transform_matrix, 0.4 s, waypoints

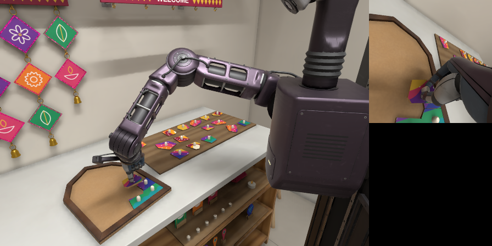R 519 -26 819, 0 0 -100, 39 -92 0, 3, tips 12 27 105, 13 49 106, 5 37 60, -8 34 53, -18 33 49. Base. Camera 204 484 1255, 23 -88 -40, -97 -24 -3
matrix: 0.919 0.395 -0.002 0.519 0.395 -0.919 0.001 -0.026 -0.001 -0.002 -1.000 0.819; gripper: 0.003; thumb: 0.012 0.027 0.105; index: 0.013 0.049 0.106; middle: 0.005 0.037 0.060; ring: -0.008 0.034 0.053; little: -0.018 0.033 0.049
base: 0.000 0.000 0.000

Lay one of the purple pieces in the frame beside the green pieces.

matrix: 0.961 0.277 -0.003 0.515 0.277 -0.961 0.006 -0.003 -0.001 -0.006 -1.000 0.810; gripper: 0.001; thumb: 0.013 0.031 0.104; index: 0.013 0.047 0.105; little: -0.018 0.033 0.050
